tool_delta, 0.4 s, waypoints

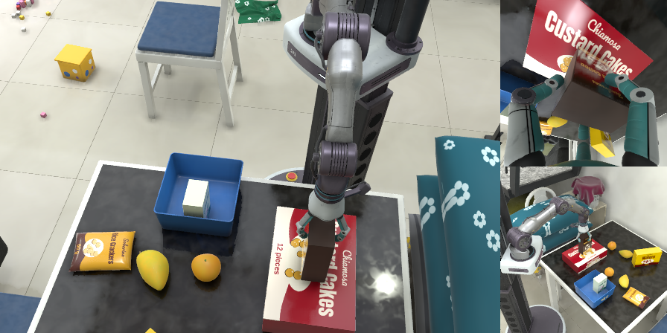R 169 932 586, 0 100 -1, -12 -1 -99, 63, tips 0 -36 123, 33 19 123, -35 20 123. Camera 1141, 1 78 63, 100 -2 0

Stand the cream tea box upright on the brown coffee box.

R500501496501500501556t500468501i527516499m475515500
